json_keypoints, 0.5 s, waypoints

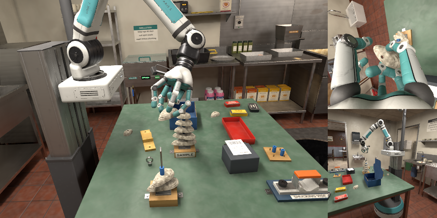R 403 -273 336, -38 -52 -77, 84 17 -52, 49, tips 0 -49 146, 26 -10 148, -12 -17 93, -17 22 148, -47 -15 147. Base. Camera 420 -933 633, -4 91 -41, 100 2 -5
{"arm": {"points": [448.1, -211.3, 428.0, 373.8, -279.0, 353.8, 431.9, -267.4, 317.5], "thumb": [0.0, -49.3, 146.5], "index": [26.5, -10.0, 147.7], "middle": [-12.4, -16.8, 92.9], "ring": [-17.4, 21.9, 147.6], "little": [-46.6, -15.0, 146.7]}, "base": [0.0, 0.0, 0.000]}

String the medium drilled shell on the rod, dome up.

{"arm": {"points": [467.7, -286.9, 348.9, 391.9, -345.0, 271.3, 438.3, -342.1, 243.0], "thumb": [0.0, -49.4, 147.3], "index": [17.3, -4.4, 143.7], "middle": [-12.3, -16.1, 93.0], "ring": [-9.3, 14.1, 143.3], "little": [-47.0, -15.5, 147.1]}}
